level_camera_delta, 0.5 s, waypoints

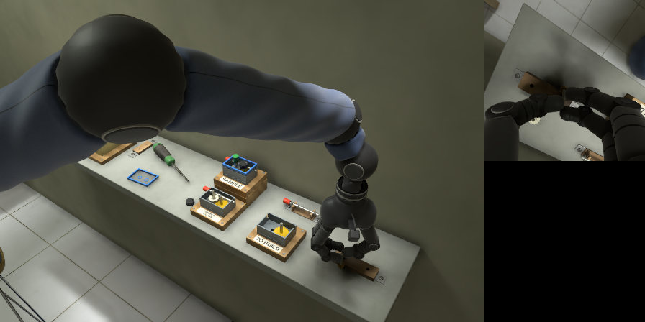R 193 719 600, 0 100 0, -99 0 13, 0, tips 0 -12 158, 15 10 161, -15 4 158. Base. Camera 758, -2 60 80, 100 4 0

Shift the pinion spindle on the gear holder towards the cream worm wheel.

R513478521500498500500t500505497i500492496m500500500 B500500500
